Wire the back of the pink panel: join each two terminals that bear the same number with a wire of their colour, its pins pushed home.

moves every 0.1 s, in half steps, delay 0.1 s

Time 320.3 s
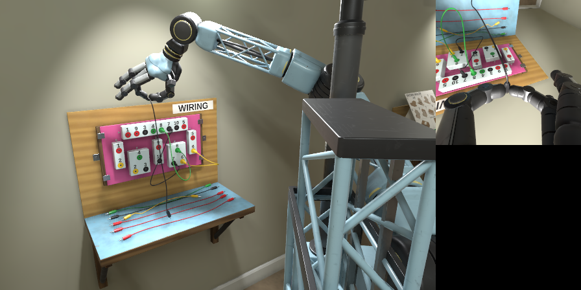C517 R440536502444577531422463450004t500483659i530594677m500511661r470594677e586526456

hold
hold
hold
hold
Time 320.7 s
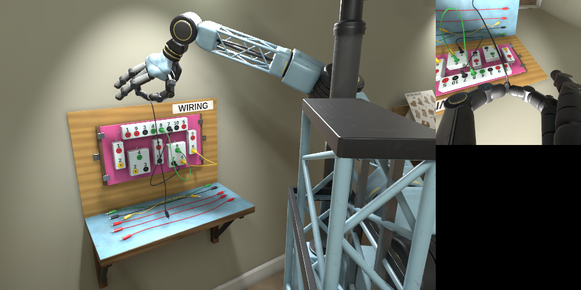C517 R440536502444577531422463450004t500483659i530594677m500511661r470594677e586526456

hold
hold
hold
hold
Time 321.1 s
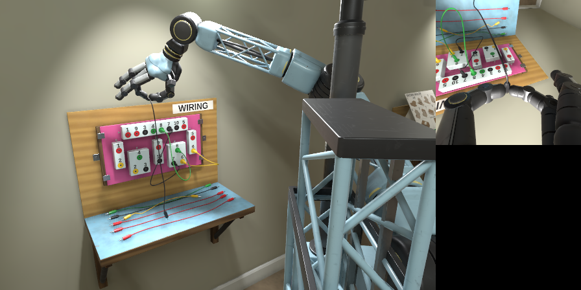C517 R440536502444577531422463450004t500483659i530594677m500511661r470594677e586526456

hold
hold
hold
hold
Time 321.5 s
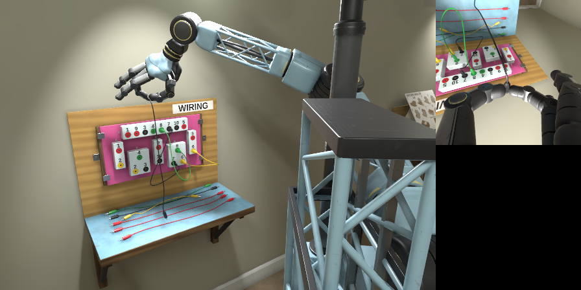C517 R440536502444577531422463450004t500483659i530594677m500511661r470594677e586526456

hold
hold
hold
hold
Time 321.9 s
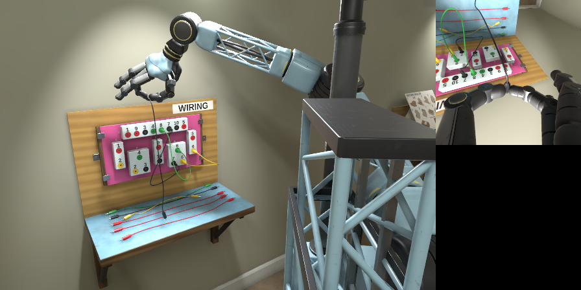C517 R440536502444577531422463450004t500483659i530594677m500511661r470594677e586526456

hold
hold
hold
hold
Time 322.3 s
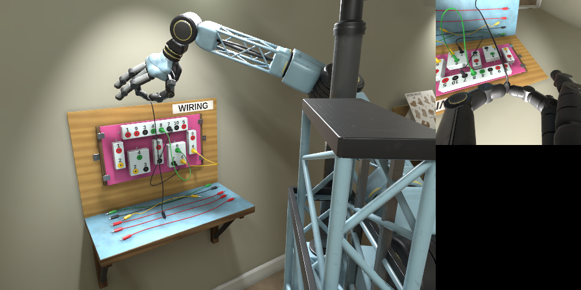C517 R440536502444577531422463450004t500483659i530594677m500511661r470594677e586526456

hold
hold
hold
R503504500
R503508500
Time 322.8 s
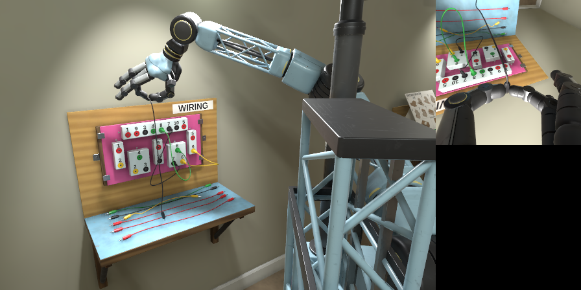C517 R440536502444577531422463450004t500483659i530594677m500511661r470594677e586526456

R503514500
R504520501
R510526503
R517530508
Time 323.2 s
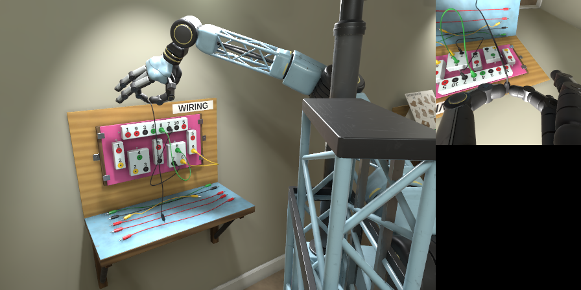C517 R440539502444577531422463450004t500483659i530594677m500511661r470594677e587527456

R525532514e503522512
R531536519e509526514
R545542527499500502500e522530517
R554544531498500503500e534534518
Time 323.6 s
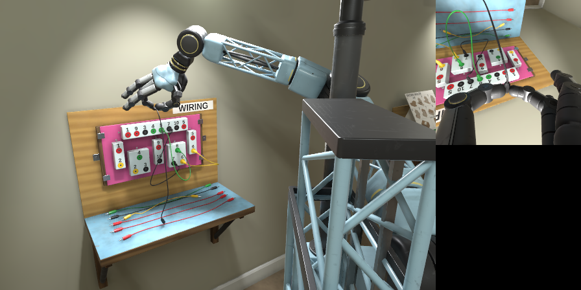C517 R445546505444577531422463450004t500483659i530594677m500511661r470594677e592530458

R563550536495500506500e546544522
R567558541491500508500e553554523
R572566545489500512500e562566524
R572568547488500516500e563578526
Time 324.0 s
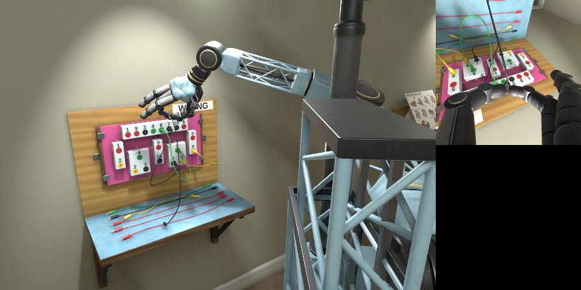C517 R457556513440575528423457452004t500483659i530594677m500511661r470594677e605539462

R562566550487498517500e555584524
R550560550487498517500e536582522
R531548551487500513500e506570522
R515534549490500510500e488556519
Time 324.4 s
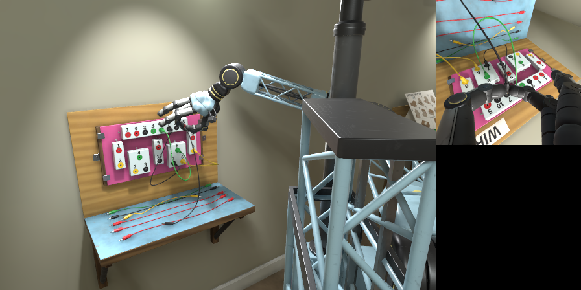C517 R469569523432570521430444456004t500483659i530594677m500511661r470594677e620555466

R500520543495500506500e471534515
R492510534
R490504523i500501500m500486491r500501499
R492500514500500500500m500487492
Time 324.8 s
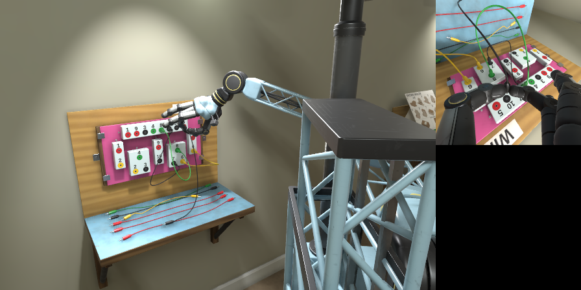C517 R468572531429568519432440458004t500483659i530594677m500511661r470594677e619563469

R500500507
hold
hold
hold
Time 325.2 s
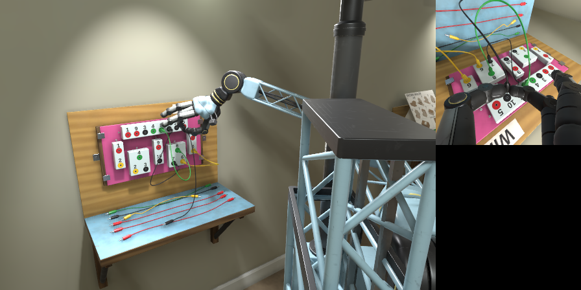C517 R468572533429568519432440458004t500483659i530595677m500511661r470594676e616563469

hold
hold
hold
hold
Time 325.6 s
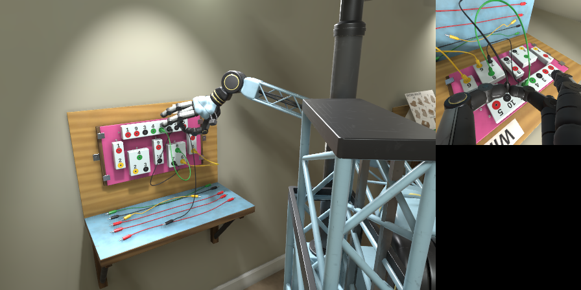C517 R467572533429568519432440458004t500483659i530595677m500511661r470595676e617563469

hold
hold
hold
R502500497
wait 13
R502502501
hold
hold
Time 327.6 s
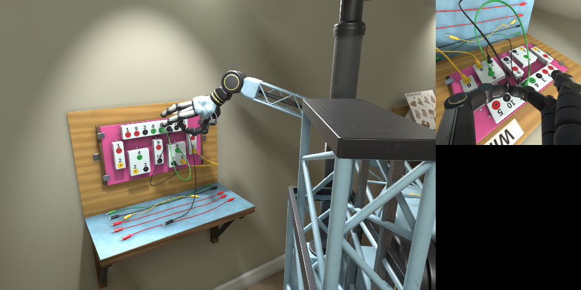C517 R467572532429568519432440458004t500483659i530595677m500511661r470595676e617563469

R502500497
hold
hold
hold
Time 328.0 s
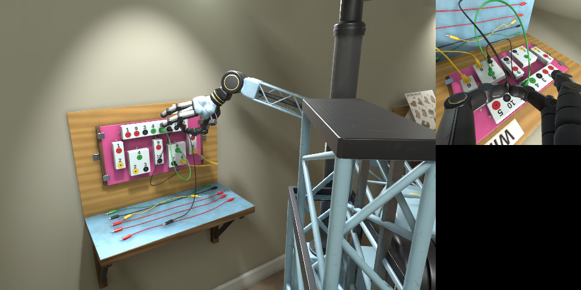C517 R467573532429568519432440458004t500483659i530595677m500511661r470595676e617563469

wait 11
R502500497
hold
hold
hold
hold
hold
hold
hold
R503500500
hold
hold
hold
R502502501
hold
